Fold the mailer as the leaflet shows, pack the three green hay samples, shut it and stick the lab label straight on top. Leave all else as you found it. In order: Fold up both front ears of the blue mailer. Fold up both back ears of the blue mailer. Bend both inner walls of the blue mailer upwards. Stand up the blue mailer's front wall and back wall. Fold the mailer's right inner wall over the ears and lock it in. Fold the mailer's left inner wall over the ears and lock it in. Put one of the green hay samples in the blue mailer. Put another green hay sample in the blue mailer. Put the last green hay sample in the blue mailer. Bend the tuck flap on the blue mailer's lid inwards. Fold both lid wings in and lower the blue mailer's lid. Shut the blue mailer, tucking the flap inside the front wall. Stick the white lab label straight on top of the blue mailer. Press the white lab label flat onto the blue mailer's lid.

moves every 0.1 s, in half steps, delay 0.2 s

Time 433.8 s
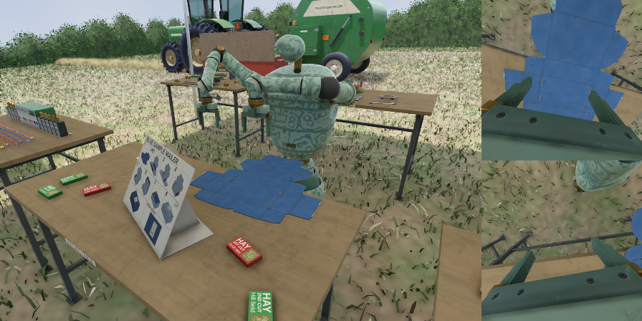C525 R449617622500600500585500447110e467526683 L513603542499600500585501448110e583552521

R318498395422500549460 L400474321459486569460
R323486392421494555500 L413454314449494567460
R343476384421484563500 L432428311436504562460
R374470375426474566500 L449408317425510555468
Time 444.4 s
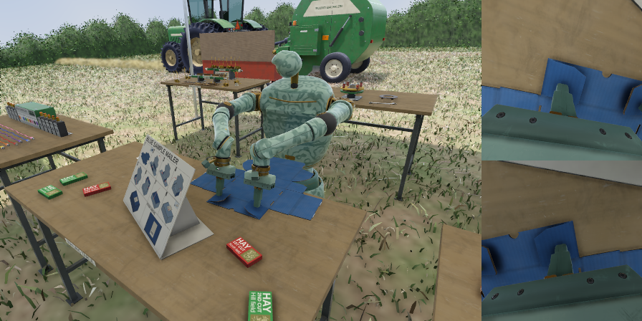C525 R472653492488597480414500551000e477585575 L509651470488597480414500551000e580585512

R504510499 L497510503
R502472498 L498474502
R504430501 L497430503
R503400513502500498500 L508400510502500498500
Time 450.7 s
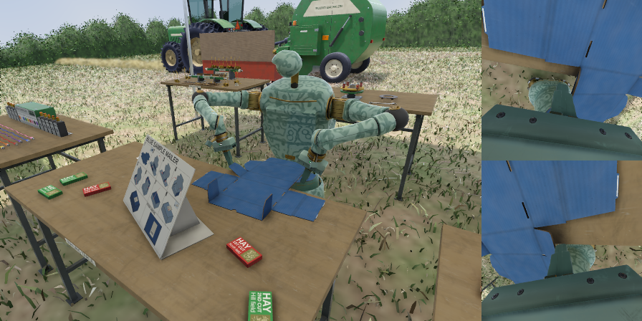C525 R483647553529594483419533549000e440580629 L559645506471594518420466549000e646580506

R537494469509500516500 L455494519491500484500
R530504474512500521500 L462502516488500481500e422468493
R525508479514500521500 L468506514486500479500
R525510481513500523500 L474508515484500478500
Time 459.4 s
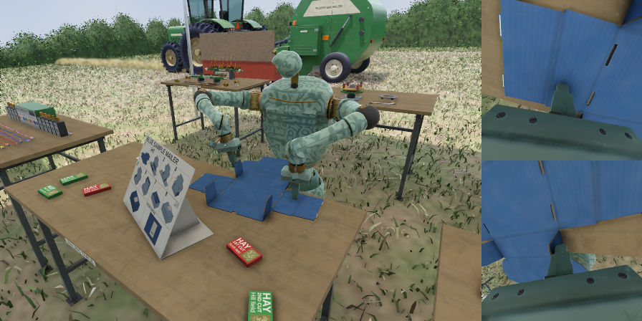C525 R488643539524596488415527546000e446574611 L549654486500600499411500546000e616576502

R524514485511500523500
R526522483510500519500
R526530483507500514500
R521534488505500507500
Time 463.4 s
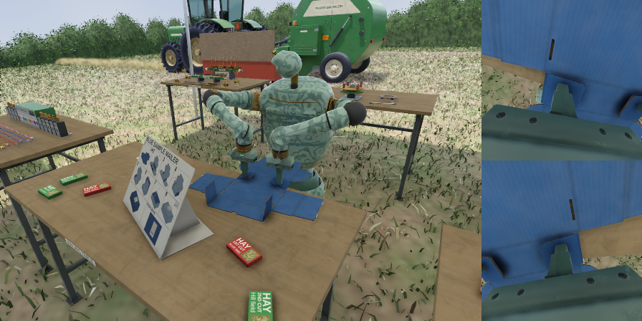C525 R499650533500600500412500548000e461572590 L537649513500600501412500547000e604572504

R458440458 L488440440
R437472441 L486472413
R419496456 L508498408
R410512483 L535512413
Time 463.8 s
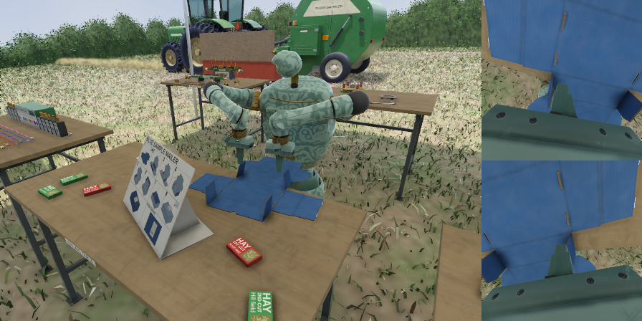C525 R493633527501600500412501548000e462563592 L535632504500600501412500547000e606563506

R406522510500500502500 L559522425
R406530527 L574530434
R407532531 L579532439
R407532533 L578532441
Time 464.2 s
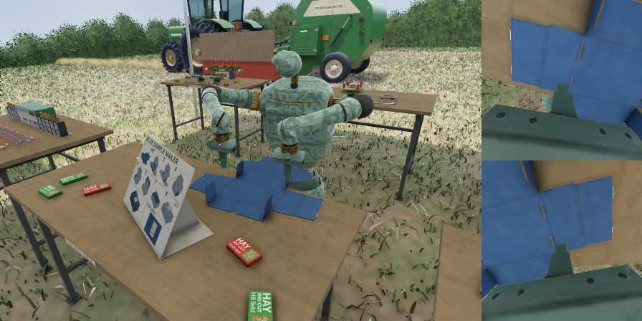C525 R473636525501600500412500547000e460566594 L544635486500600501412500547000e610566505

R407530533 L576532441
R409530534 L579532439
R409534532 L578534441
R418536529 L569536447
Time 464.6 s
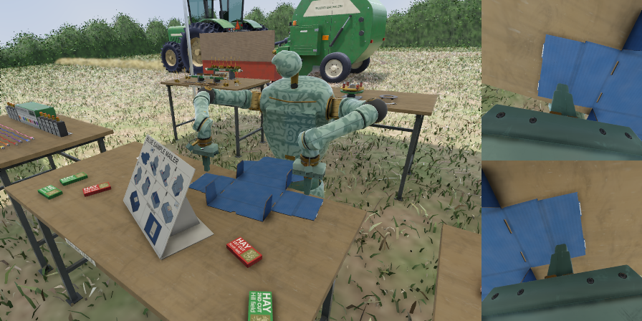C525 R453643532501600500412500548000e452570601 L560642473500600501412500547000e623570503

R447542519 L546542467e515520497
R480546508 L519544488e502514498
R498540502 L504538499e495516497
R502528500500500500500 L500528500
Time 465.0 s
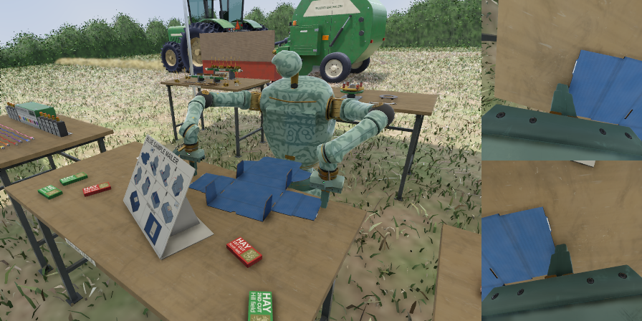C525 R438652536500600500412500548000e448576606 L573651464500600501412500547000e630575503

R502514500 L500514502
hold
hold
R507506497 L493508505
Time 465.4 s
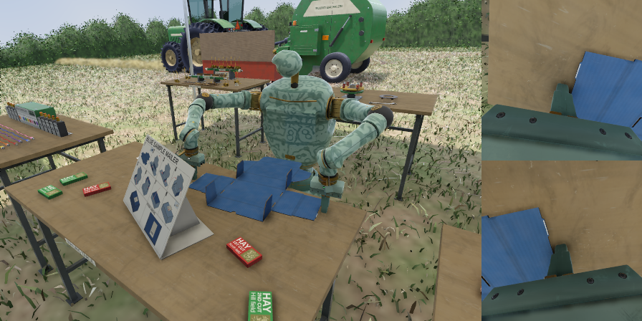C525 R438656537500600500412500548000e448579605 L573655464500600500412500547000e629577502

R510504492502500502500 L486506507500500498500
R515502489 L481504510500502498500
R513502488 L479504512500502498500
R510502492500500500500 L484502509
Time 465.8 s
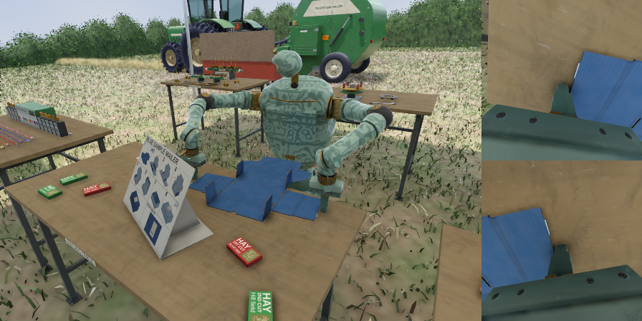C525 R439656536499600501412499548000e449579604 L572655464501600499411501546000e629577502

R505500495
R505492495502500502500 L493494505500500498500
R505480495503500507500 L491482504497500493500
R509468496504500509500 L489468506496500491500
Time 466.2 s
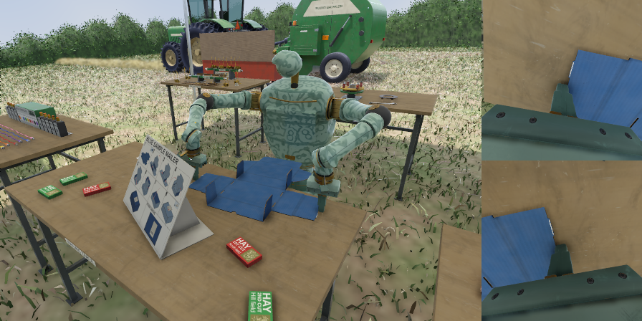C525 R440656535498600501412498548000e450579603 L570655465502600499412503547000e627577502

R513462495506500511500 L488460510494502490500
R518460492506500511500 L483462513494502490500
R523462491506500511500 L479464512494500489500
R525464487506500510500 L474464515494500489500
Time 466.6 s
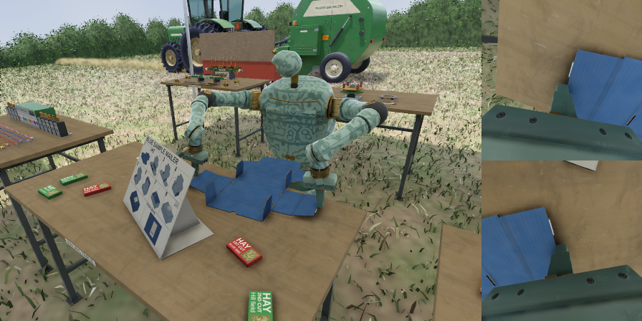C525 R441650534489599506413488548000e452574601 L569649465510599495412512547000e623573503

R525470489505500507500 L477468513496502491500
R502488500497498495500 L500486502503502505500
R477508513490498479500 L525508487512500521500
R467530520487500475500 L534530483515498526500
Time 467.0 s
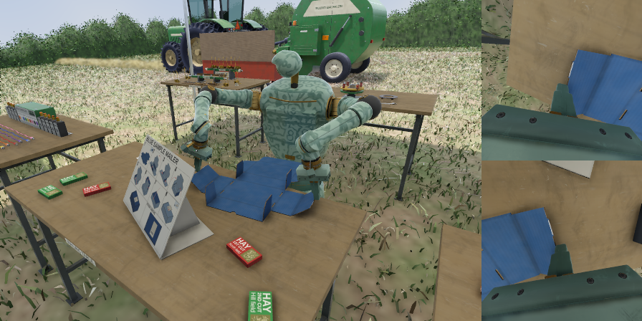C525 R444643533482598510414480547000e456569597 L566642467518598491414521546000e617567504

R473546519487500477500 L532546486511498523500
R486552509491500484500 L518552494507500516500
R498546502 L504548501
R514526493 L488526508502500502500
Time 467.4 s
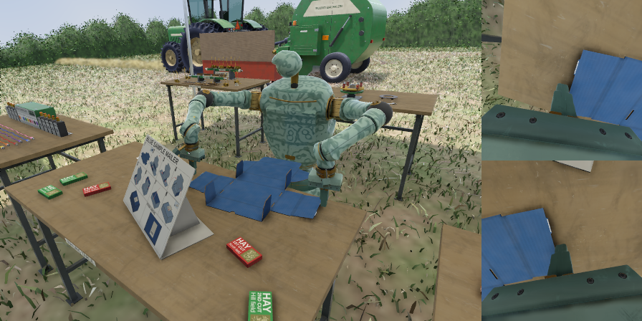C525 R438651536499600501412498547000e450575604 L572649464502600500411502547000e628573503

R523502489498500500500 L479500514
R521476490 L479476514
R516462493e507470495 L483462511
R523456491500500500500e510468494 L479456512
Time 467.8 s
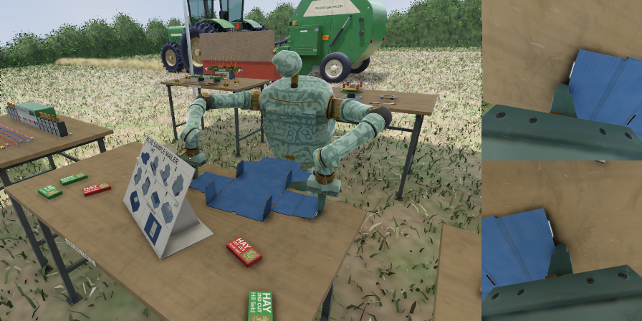C525 R440655535500600500412500548000e449579603 L570653465500600501412500547000e628577502

R527456487 L475456513
R530452484 L470452516
R534448483 L465446519
R542442478 L458442524
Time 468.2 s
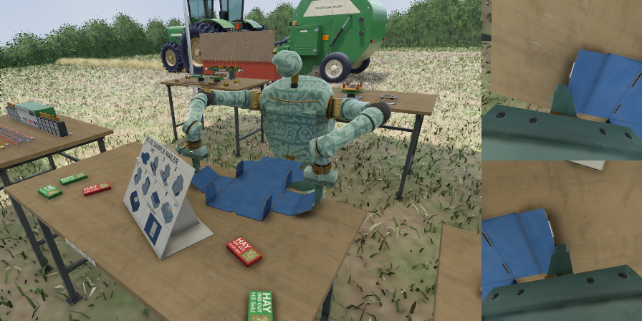C525 R444645533500600500412499548000e451573603 L566644467501600500412501547000e626573503

R553438473 L449438528
R560442468 L440442532
R565450465 L435450537
R569458464 L432458539
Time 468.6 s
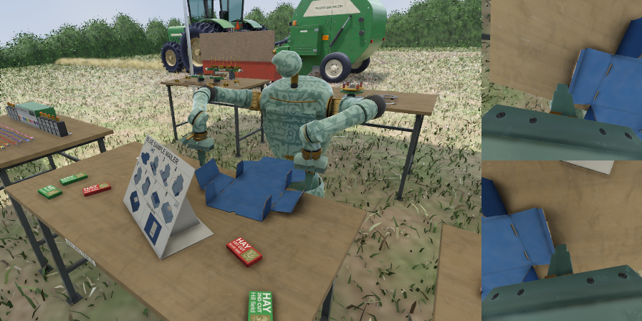C525 R453633528500600500412500548000e454567600 L557632472500600501412500547000e621567504

R574464461 L428464540
R574474461 L426474541
R576484459 L423484543
R576496459 L425496543
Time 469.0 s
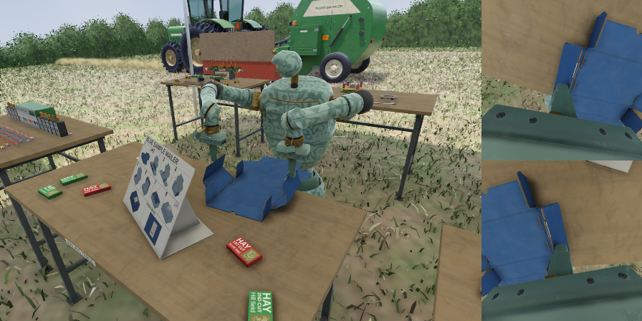C525 R468625520500600500412500548000e462562593 L542623480500600501412500547000e610562506

R572506462 L430504538
R544506477 L456506523
R514494491 L486496509
R495456503 L505458497
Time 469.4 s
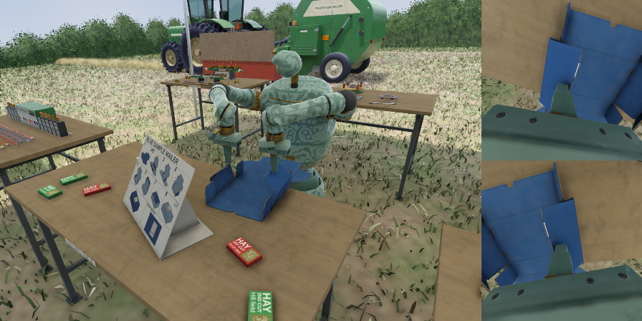C525 R483624511500600501412500547000e472562584 L527623488501600501412500547000e596562509

R490428506500506502520 L510426490500496502500
R503454503498532502500 L498450471496470509500
R519500496498560500528 L483498447494444517500e497510495
R527530489500574500500 L474528433494430519500
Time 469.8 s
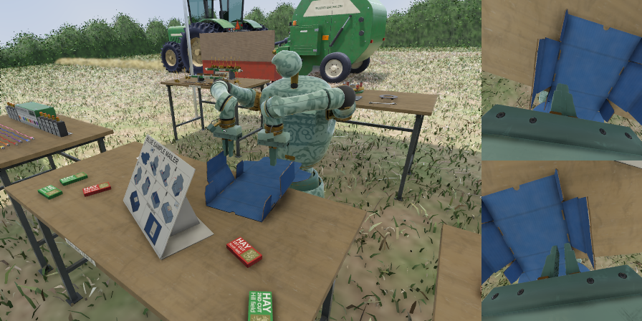C525 R483614512500600500414500551020e474559584 L527613487499600500410499544000e595559511

R529532488500578500520 L474528431493428521500
R530526492498578500500 L475524435491428523500
R530526492498578500520 L476524433491428523500
R528530492500576500500 L476526433491428521500
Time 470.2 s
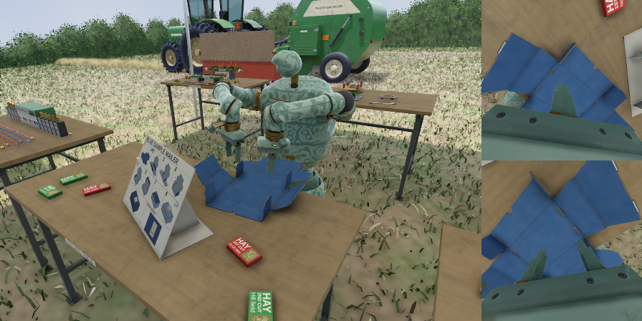C525 R488620510500600500453500588060e476560581 L522618473486599492401486495000e594563510

R526530491500576500520 L476526431493428521500
R526530491498578500500 L476526433491428523500
R524532493498574500510 L477526434491430521500
R524548495500560500500 L482532441492434519500
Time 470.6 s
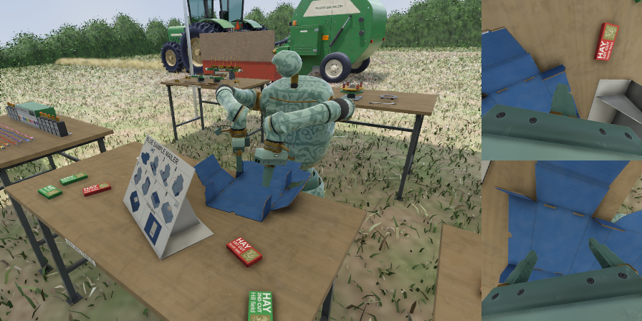C525 R494626508500600500508500600100e478564578 L517623458479595478420471447000e590570510

R519564496500542500500 L486540452492442517500
R513584499500522500500 L492550470494464511500
R504594499 L497558487
R502582500 L498562500
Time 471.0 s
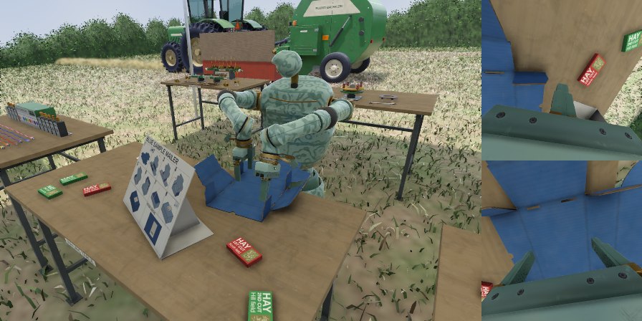C525 R499638506500600501546499589110e480570576 L513631447480591464455459420000e580578512

R502560500498500500500 L502560502
R502542502 L503536503
R500532502
R500498500
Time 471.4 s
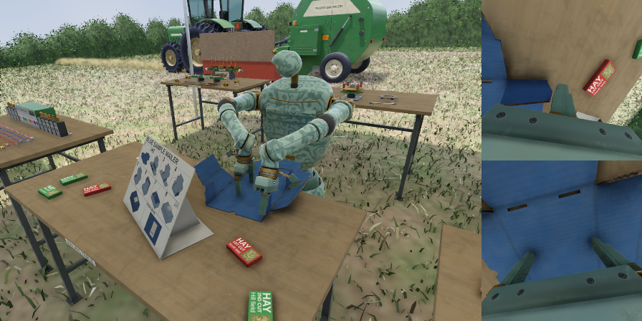C525 R499655506500600500548500588110e480580574 L513644446481591463457458420000e579586513

hold
R500500502500500500500
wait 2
R502504500
R502508500
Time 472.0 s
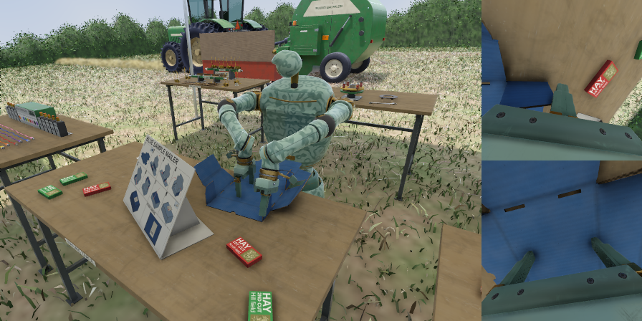C525 R499655506501600501548499588110e480581574 L513644446481591463457458420000e579587512

L500498500
hold
hold
hold
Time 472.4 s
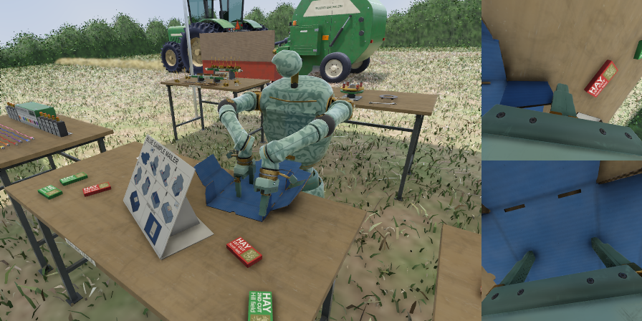C525 R499655506501600500548499588110e480581574 L513644446480591463457458420000e579587513

R502512500 L500490510
R502514500 L498482518502500500500
L505474526504500499500
L512470531509500496500
L518466539516500491500
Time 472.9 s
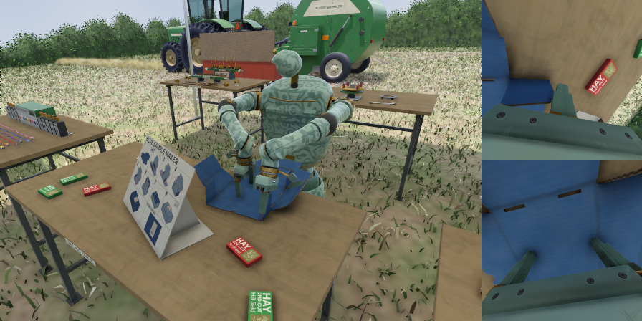C525 R499655506501600500548499588110e480581573 L513642448480591463457458420000e581585512

L521466545523500487500
L525472556528500486500
L528482561530500484500
L532496562530500482500
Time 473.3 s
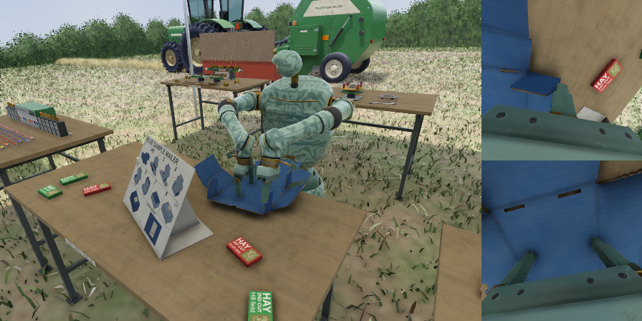C525 R499655506501600501547499588110e480581573 L516635456486595473455469416000e584578511

R500514500 L534508562530500484500
L532520560523500489500
L528526551514500491500
L518520530507500495500
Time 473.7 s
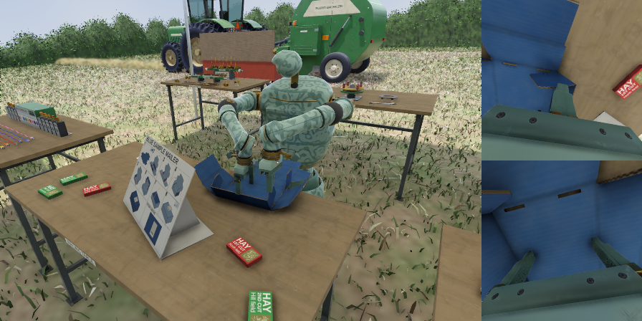C525 R499655506501600500547499588110e480581573 L522633469496600493453492412000e586574510

L509506514
L513476525
L525450546
L540456570
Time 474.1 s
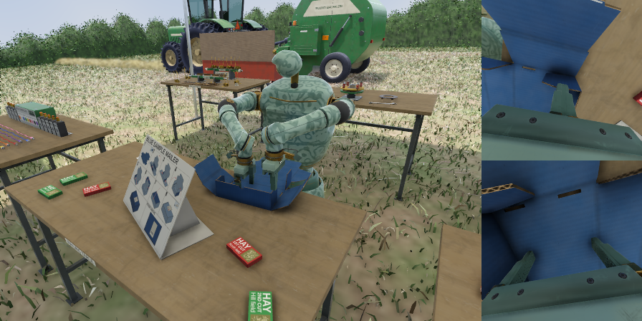C525 R499655506501600500547499588110e480581573 L526636476500600499453499412000e591573508

L549480584
L552494591
L554498591
L554502591
